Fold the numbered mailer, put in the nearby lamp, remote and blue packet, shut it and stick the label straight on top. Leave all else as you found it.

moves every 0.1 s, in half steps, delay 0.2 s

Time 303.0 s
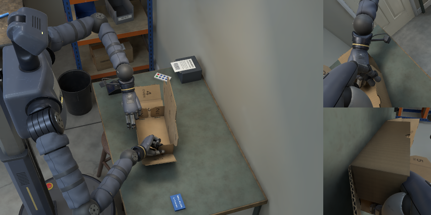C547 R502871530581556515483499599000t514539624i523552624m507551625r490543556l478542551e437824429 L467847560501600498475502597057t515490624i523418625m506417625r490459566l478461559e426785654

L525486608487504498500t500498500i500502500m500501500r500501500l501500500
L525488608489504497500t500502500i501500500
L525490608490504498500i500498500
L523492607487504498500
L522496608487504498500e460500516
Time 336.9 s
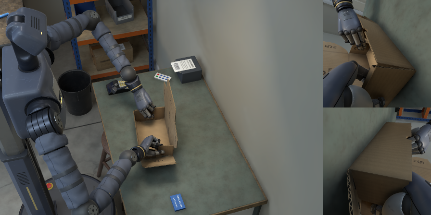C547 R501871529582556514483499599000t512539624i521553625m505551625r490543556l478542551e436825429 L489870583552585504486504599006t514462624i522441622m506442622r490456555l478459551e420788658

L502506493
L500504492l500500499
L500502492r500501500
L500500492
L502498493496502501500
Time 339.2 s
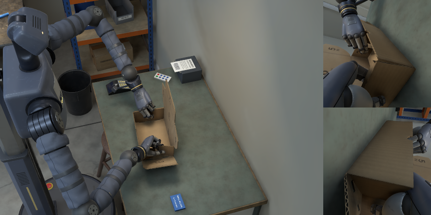C547 R502871529582555514483500599000t512539624i521553625m505550625r490543556l478542551e436825429 L489869582551586500488507599004t516460624i522440623m506441623r490456556l478459550e420787658

L499522499
L500530500
L499536501t504468483i499504498
L499544501
Rt501528487 L499550501498502504500i500504499
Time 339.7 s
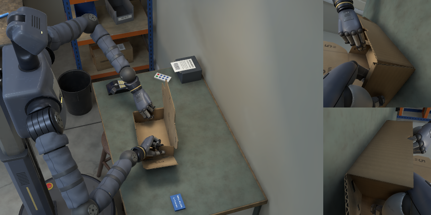C547 R502871529582555514483500599000t512539624i521553625m505551625r490543556l478542551e436825429 L488870582551586504485504599004t515460624i522440622m506441623r490456555l478459550e417793658

L499550501
hold
hold
hold
hold
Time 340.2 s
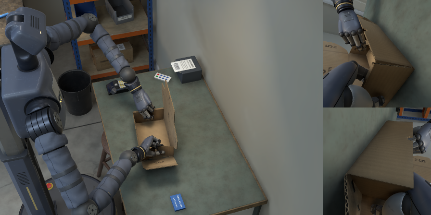C547 R502871529582555514483500599000t512539624i521553625m505550625r490543556l478542551e436825429 L489870582552585503486505599004t514459624i523440623m506441623r490456556l478459550e418793658

hold
L496532498500498506500t503480492i499503499m500505498
L497516494t500497499i500501500m500501500r500500501
L499506490t500501500i500499500m500499500r500500501
L498496489t501502500i500497500m500498500r500500501
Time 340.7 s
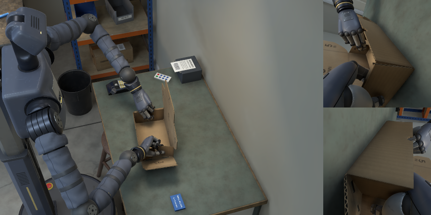C547 R502871529582556514483499599000t512540624i521554625m505550625r490543556l478542551e436825429 L488870582551586504485504599005t514460624i523440623m506440623r490456556l478459550e417793658

L500490492500500503500t501502499i500496500m500496500r499500500
L503484494498500504500t502506499i501492501m500493500r500501501l500501501
L506464495497500514500t501520499i501483502m500484502r500500503l501503503
L507444496496498525500t501531498i501475502m500477502r500502504l500501504
L512432492496498534500t501531499i500471502m500474502r500503507l501501503
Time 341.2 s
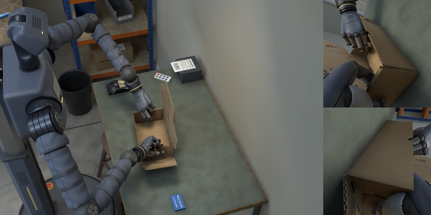C547 R502871529582556514483500599000t512540624i521554625m505551625r490543556l478542551e436825429 L488866580546589504484504599026t515472624i523430624m506431624r490457558l478460552e419789658

L511436482494498538500t500518500i500481500r500503504l501500505
L510456455493494539500t500506501i500493500m500493500r500500502
L508482430494490538500i500502500r500500502l500500503
L510496423497488535500i500504500l500500502
L508500432498490530500
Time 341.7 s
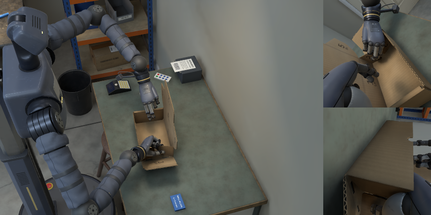C547 R502871529582556514483500599000t512540624i521554625m505551625r490543556l478542551e436825429 L488853571514599501479502598080t515500624i524403626m506407625r490459564l479461558e431778651

Rt500527487i500485493 L504502461498494518500r500500501
L502504487
hold
hold
Rt499529486m500487492
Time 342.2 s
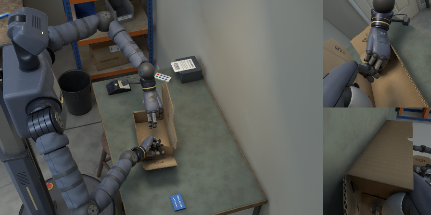C547 R502871529582555514483499599000t513539624i525553625m505550624r490543556l478542551e435825429 L488853561500600500474500597078t515500625i524407626m506407625r490459566l478461559e438779643

hold
L501502501
hold
hold
hold
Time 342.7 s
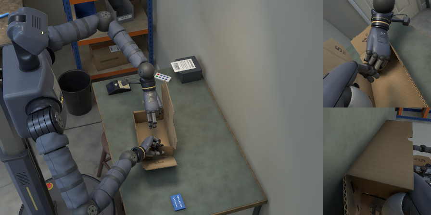C547 R502871529582555514483499599000t513539624i526553625m505550624r490543556l478542551e435825429 L488853561500600500474500597078t515500625i524407626m506407625r490459566l478461559e438779643

Rt499515495i497493497m500493497 L503522503
Rt500499500i500499500m500499500 L501542501e502514496
Rt500499500i500501500m500501500 L501558501500498500500
Rt500498500i501503500m500503500 L503566500
Rt500498500i500504500m500504500 L501570499
Rt501493500i500508500m500511500r500499502l500499501 L501568499
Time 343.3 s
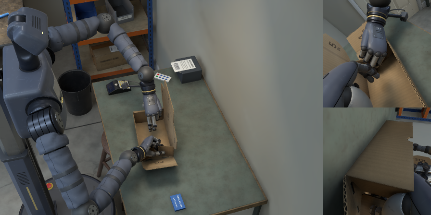C547 R502872530582556514483499599002t512536624i526554625m505551625r490543556l478542551e436825429 L488862562500600500473500596078t515500625i524407626m506407625r490459566l478461559e438785642

R503506497t502488499i499511500m500514500r500496504l501498505 L500554500
R502496496500500497500t503488499i499509500m501511500r500499505l500499503 L500542500e499524490
R497478491498498504500t503491499i499505500r500499503l501499505 L500532500e502516490
R491458487498498513500t501497500i499502500m501502500r500501504l501499504 L500526500e502512493
R489446483496498523500t500503501 L497526503m499498501
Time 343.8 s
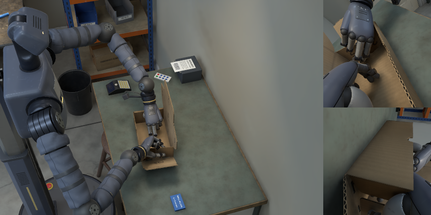C547 R502871529581558514483500599027t515524624i525566625m506566625r490541560l478541555e438822427 L489876561500600500473500596078t515500625i524407626m507408625r490459566l478461559e438793639

R491442481495498532500r500501503l500499502 L497526506
R495444480493498537500t499504501r500500502 Lt500498500m499496501
R494450479492500538500l500500501 Lt500497500
R492456474492500538500t500501500r500499501 Lm499495501
R491464473492500538500r500499501
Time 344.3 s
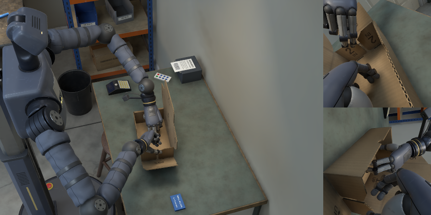C547 R498857524564576512481500598026t515525625i524567625m506567625r490541565l478539559e449802421 L489876561501600499473501596078t515501624i524407626m507409625r490459566l478461559e438793639

R491470473493500537500 Lt500497501
R492476477495500530500 Lt500496501m499495502
R498486486498500518500 Lm499494502
hold
Li500500499
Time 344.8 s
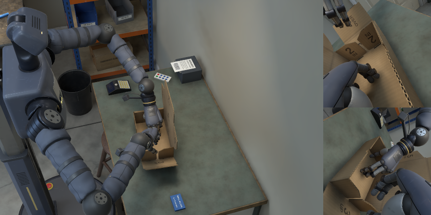C547 R493848517539592507481500598026t515526624i524567625m506567625r490540566l478539559e451793418 L489876561501600500473501596078t515501624i524407626m507409625r490459566l478461559e438793639

Lt499496501m499493502
R503502497500500503500t500496500i500504501m500505501 Li500500499
R505494476505498512500t500487500i500513501m500513501 Lt499495500i500500501m499492501
R509486454511498520500i500512500 Li500500501
R512480434516496529500m500508500 Lm498492501
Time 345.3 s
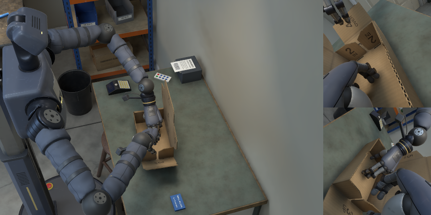C547 R493848515534594509481498598036t515522625i524572626m506572626r490540566l478539559e450792417 L489876561501600499473501596078t515500625i524407625m507408625r490459566l478461559e438793639

R514482421517496533500
R524490409519496535500 Lm498492502
R533504404519496532500
R540518402517496527500 Lt500495501
R544536410515496525500 Lm499491502
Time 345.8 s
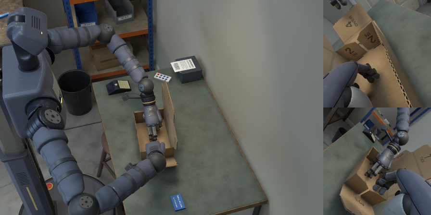C547 R496844493507597525481477595052t515513624i524580625m506580626r490540566l478539559e442786411 L488876561502600499473501596078t515500624i524407626m506407625r490459566l478461559e438793639

R539564439512498519500
R531586471510498510500e529544531 Lm499491501
R524594502507498504500
R518586525507500502500
R502558552508500503500 Lm499490501
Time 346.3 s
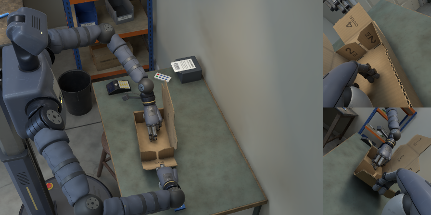C547 R504860480494593536483463591052t515513624i524580625m506580626r490540566l478539559e447796417 L489876561502600499473501596078t515500624i524407626m506407625r490459566l478461559e438793639

R493520575510500502500
R490482580511500503500
R490460572513500502500e504496502
R492446565513500502500
R492444562510500502500
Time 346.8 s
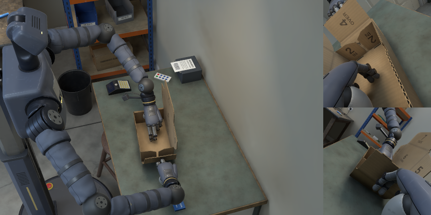C547 R501863498492589545483454587052t515513624i524580625m506580626r490540566l478539559e450803422 L489876561502600499473501596077t515500624i524407626m506407625r490459566l478461559e438793639

R492456570507500502500 Lm498490501
R489476579506502503500m500501499
R490502580e520514525 Lm498489501
R492522573497500500500
R494534558490500498500
